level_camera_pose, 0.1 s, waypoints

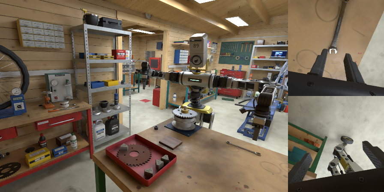R 12 288 1430, 0 100 0, 6 0 100, 110. L 617 404 729, 0 100 0, 69 0 72, 36. Base. Camera 500, 1 26 97, 100 -3 0
R503572607500600500506500600110 L654601432500600500569500572036 B500500500

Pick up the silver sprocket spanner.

R503572607500600500507500600110 L653602433500600500569500572036
